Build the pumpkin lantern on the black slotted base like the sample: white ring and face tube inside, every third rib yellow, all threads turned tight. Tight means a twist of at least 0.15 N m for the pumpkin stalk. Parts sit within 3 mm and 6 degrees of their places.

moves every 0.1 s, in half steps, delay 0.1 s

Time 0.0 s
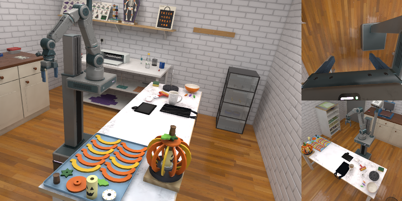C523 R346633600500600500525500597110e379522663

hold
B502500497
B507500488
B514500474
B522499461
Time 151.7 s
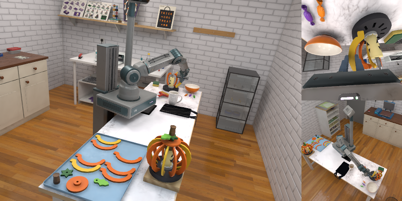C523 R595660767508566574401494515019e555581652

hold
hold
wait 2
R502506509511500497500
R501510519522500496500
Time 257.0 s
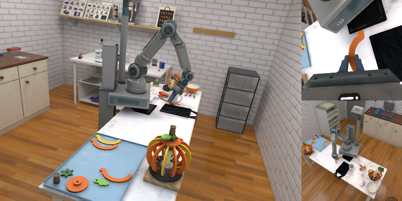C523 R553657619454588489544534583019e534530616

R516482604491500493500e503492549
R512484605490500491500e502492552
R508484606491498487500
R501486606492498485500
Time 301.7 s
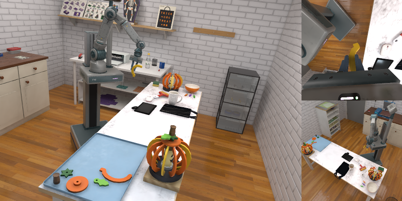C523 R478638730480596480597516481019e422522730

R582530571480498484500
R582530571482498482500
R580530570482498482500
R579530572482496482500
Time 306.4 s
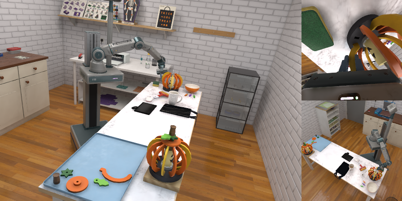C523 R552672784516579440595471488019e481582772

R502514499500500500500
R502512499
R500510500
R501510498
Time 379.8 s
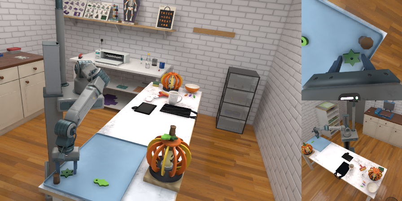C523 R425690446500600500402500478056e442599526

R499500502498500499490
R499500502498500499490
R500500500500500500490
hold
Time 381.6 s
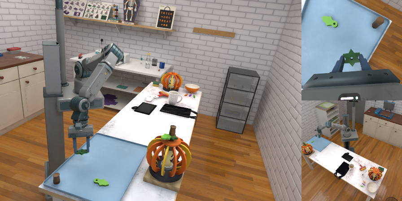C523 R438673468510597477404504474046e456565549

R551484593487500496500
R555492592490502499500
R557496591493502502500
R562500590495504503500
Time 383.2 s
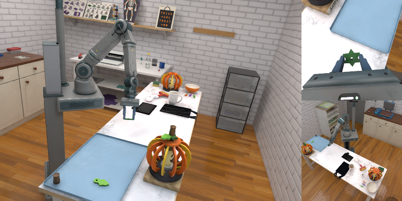C523 R486665548504587451402494482046e460537612

R523476604501502502500
R518474607505502504500
R509470607507502504500
R504470605511500505500
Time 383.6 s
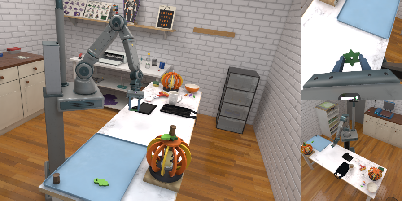C523 R491660570502587451402492483046e452531617

R499468606513498506500
R495468607513498504500
R492468608515498504500
R490466607515498504500
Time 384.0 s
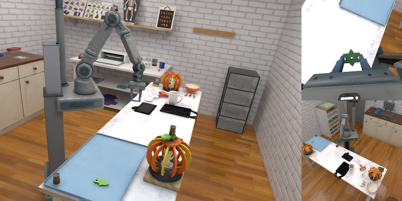C523 R490653593499591458402491482046e442526619

R489466605516498502500
R489466605515498500500
R487466606515498500500
R487464606515498500500
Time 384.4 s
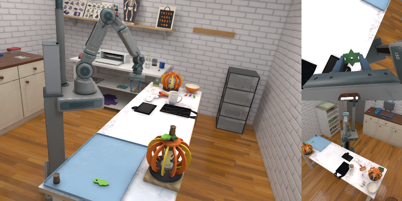C523 R488645617498595468403491479046e433522621

R487464604515498500500
R487464604515498498500
R487466604513498497500
R485464604513498499500
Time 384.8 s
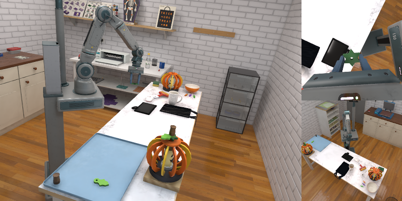C523 R485637639499598478403494477046e427520623

R485464606512498501500
R485464606513498499500
R485464604513496499500
R483464603515496500500
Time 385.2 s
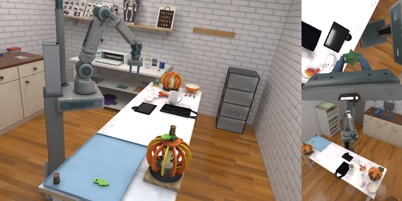C523 R481629662500599486403497475046e425520626

R486466602515498500500
R487466596513498499500
R488472578510498501500
R491480556508498500500
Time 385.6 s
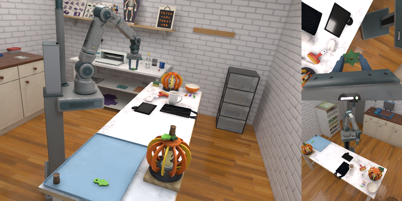C523 R478622684500600496404499473046e425521629

R496490528
hold
hold
hold
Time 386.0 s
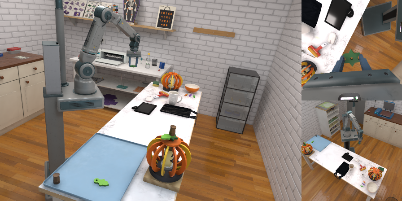C523 R476619692500600500404500472046e426521631

hold
R500500500
B506500501
B515500503
B526500505
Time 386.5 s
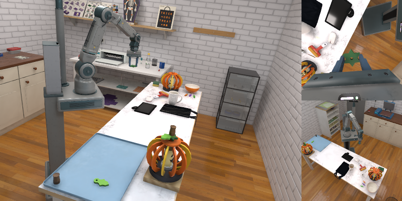C523 R477619692501600500404501472046e426521631

B537500506
B546500508
B554501510
B559501511
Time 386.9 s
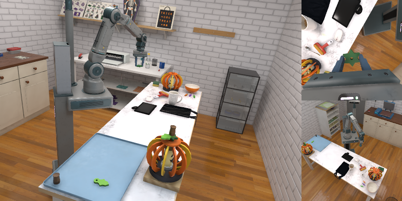C523 R492619701500600500405500470046e439521638

B564501510
B566501509
B567501511
B566501510
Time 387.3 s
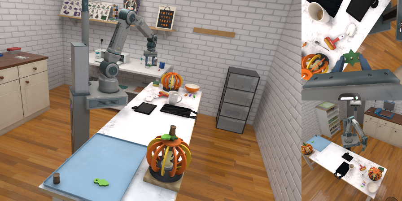C523 R514619717500600500406500467046e463521651

B563501509
B558500509
B551500508
B543500508
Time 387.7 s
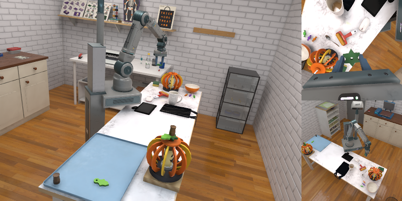C523 R535619731500600499407500464046e486521665

B534500507
B524500504
B513500502
hold
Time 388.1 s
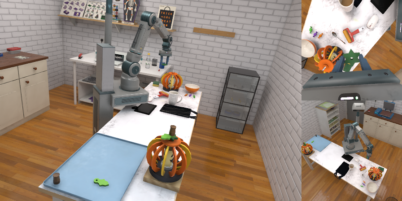C523 R545619739500600499407500463046e499521673

hold
hold
hold
hold
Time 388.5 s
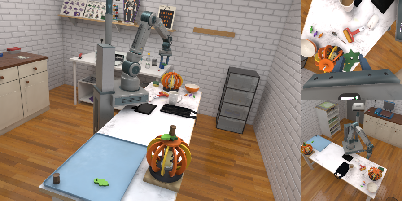C523 R545619739500600500407500462046e500521674

hold
R508502523
R517506549
R527512572
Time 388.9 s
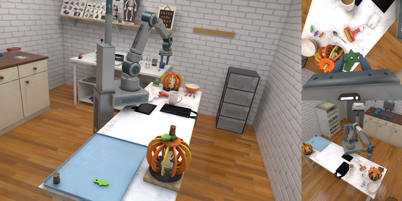C523 R546619743501600500407500462046e501522675

R530514585
R532514592
R534514595
R536514593
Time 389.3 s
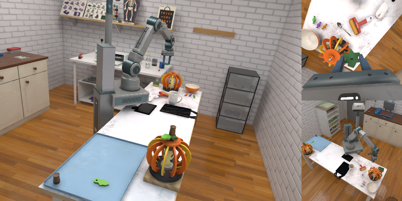C523 R552622761500600499407500463046e511530688

R536514593
R537516591
R537522589
R539528582
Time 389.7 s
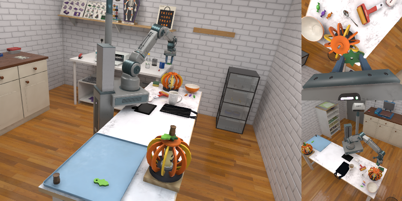C523 R560626782500600499407500463046e520544704

R543534570
R538532548
R529526529
R515512513
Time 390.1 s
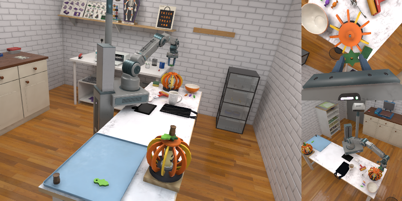C523 R568633795500600499407500463046e526562717

hold
hold
hold
hold
hold
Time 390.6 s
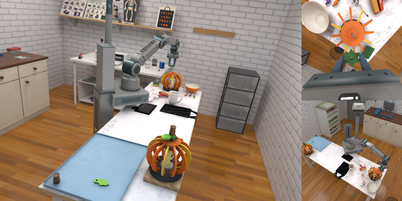C523 R569634796500600500407500463046e527566719

hold
R507498475
R512496451
R514496442
R513500446
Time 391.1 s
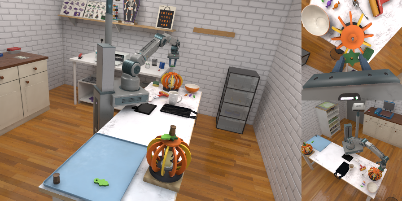C523 R571634791500600500407500463046e527561715

R510506457
R509508467
R507510477
R504512487
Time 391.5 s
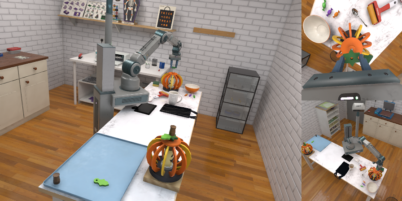C523 R573634781500600500407500463046e528554708

R502512494
R501514496
R501514498
R500512500
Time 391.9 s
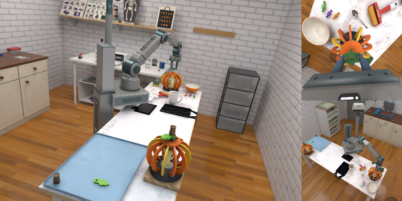C523 R574637779500600500407500463046e529553707

R500508500
hold
hold
hold
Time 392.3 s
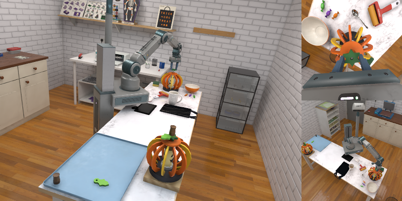C523 R574639779500600500407500463046e529554708

R500512500
R500524500
R500526500
R500518500
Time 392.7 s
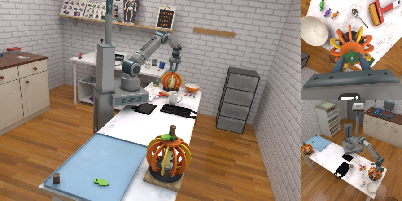C523 R574642779500600500407500463046e530555708

R501512498500498500500
R501510498
hold
hold
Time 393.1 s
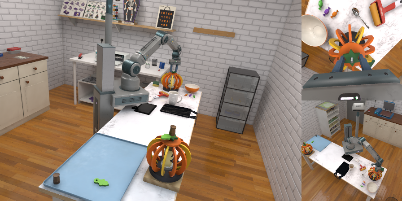C523 R574645779500600500408500462046e530556708

R500500500
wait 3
R500500500500500500515
hold
hold
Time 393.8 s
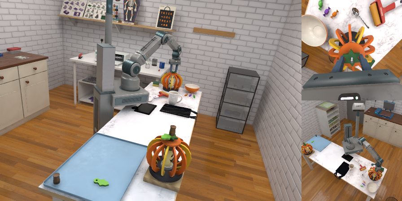C523 R574645779500600499408500462059e530556708

hold
R501492498
R501478498500502500500
R498466491502506501500
R497468472503514503500
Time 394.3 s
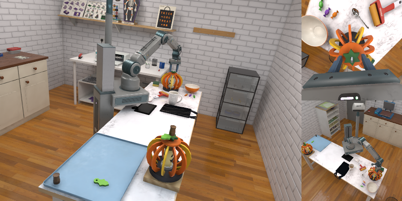C523 R574643779500600499407500462061e530555708

R497476451503524505482
R496480434505534505500
R492482425507540506500
R489482420507542506500
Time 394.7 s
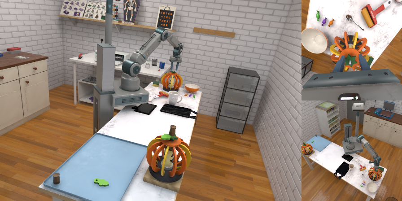C523 R573637770498600502402498479043e528547700

R490482418505542505500
R489484420505542505500
R489486420507542506500
R491486423507542506500
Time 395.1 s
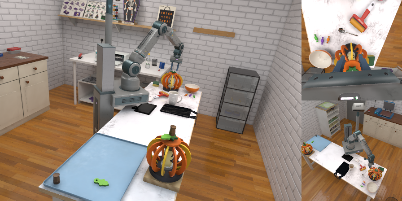C523 R571633752496600508401495510043e522535687

R491486423504542507500
R491486423502542507500
R491486423503544505500
R491486423503544503500
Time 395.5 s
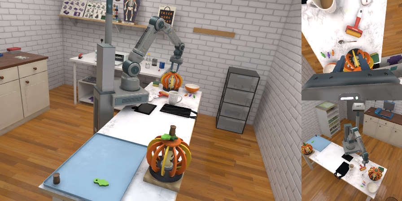C523 R569630735495599514409489541043e515527677

R491486421501542502500
R491486423501542502500
R491486423501542502500
R489486422501542502500
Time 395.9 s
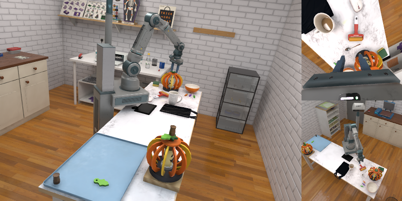C523 R567627718498599517428487568043e506522668

R490486424501542502500
R490488424501542504500
R490488424499544504500
R490490426499544502500
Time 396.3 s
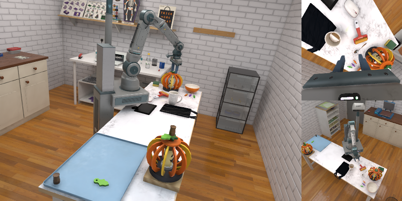C523 R565624702502598518453485587043e497518661

R490490426499542502500
R492490427499542504500
R493490427499542504500
R493492429499542504500
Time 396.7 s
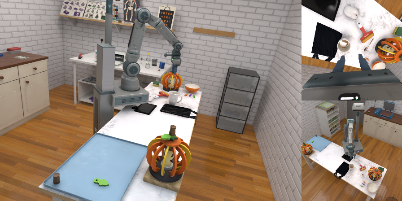C523 R563622686506598517484484597043e488517655

R493492427497544503500
R493492427497544503500
R493492427497542503500
R493492429497542503500
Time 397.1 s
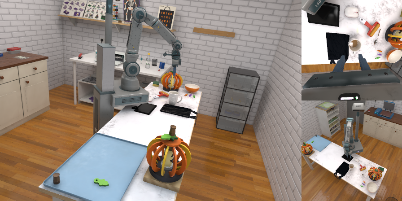C523 R562620670508599513517485597043e482516652

R493494429497542503500
R493494427497542503500
R492496427497544503500
R491496429495544503500
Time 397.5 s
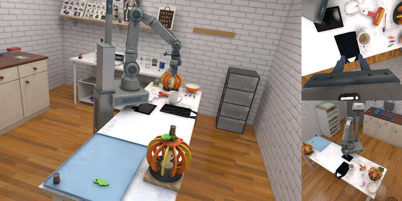C523 R560619654510599509547488588043e478516650

R491496429495542503500
R489496428495542503500
R489498428496542501500
R488500430496544501500
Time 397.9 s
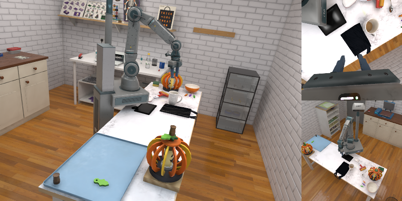C523 R558618639509600503573491568043e477516649

R487502430496544501500
R487502430496542499500
R485502429496542499500
R482502431496542499500
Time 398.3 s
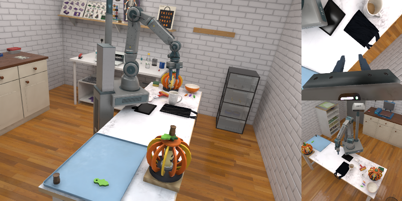C523 R556618623509600497591493541043e477516649

R483504429496544499500
R482504431496544499500
R482504431498542499500
R482506431498542499500
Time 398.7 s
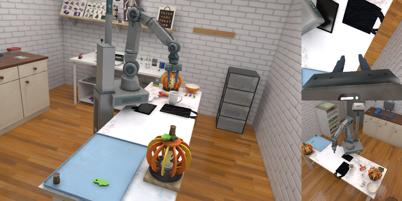C523 R552619608508599492599492510043e479516648

R484506431496544499500
R484506431496544501500
R482506431498542501500
R482508431498542499500
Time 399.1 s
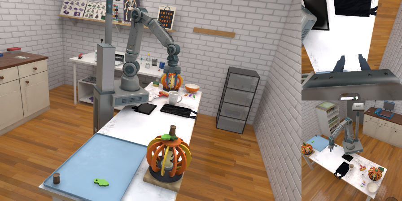C523 R548620593505599488597492478043e485516646

R484506431498542499500
R484506431498542499500
R485508429498544501500
R485508427498544501500
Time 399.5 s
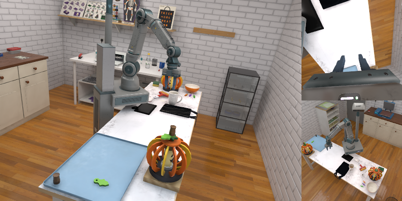C523 R545622578501599486585492448043e493518642

R485508427498542499500
R483508427496542499500
R484508425498542499500
R486508425498542499500
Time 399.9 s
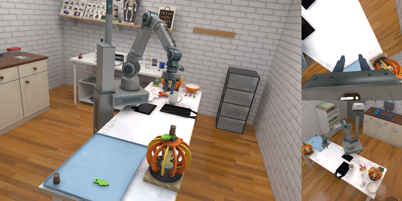C523 R542623562496599485564491424043e504521637

R486508423499542498500
R484508423501544498500
R482510422501544496500
R483512420502542494500
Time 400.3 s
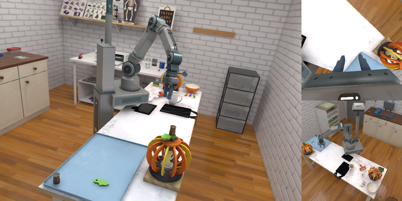C523 R538625546492599487536490407043e515528627

R483512420504542495500
R483512420504542493500
R483514420504542493500
R481512420504540493500
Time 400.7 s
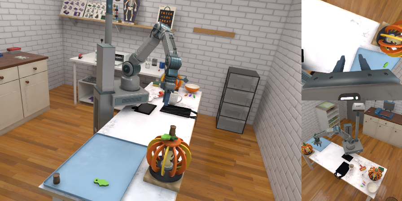C523 R535628528493599492504492400043e522537613

R483512420504540493500
R485512421502542492500
R484510423502542494500
R483510427504540495500
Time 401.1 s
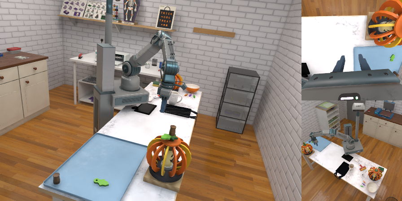C523 R531631511496600497472496404043e524549597

R485510434504536495500
R487508449502528494500
R492504469499518496500
R497500487
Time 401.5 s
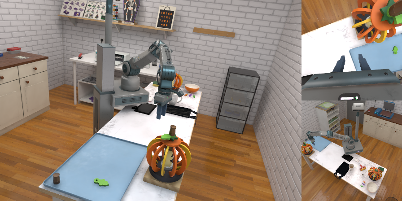C523 R528633496499600500448500415043e521562583

hold
R500500500
hold
hold
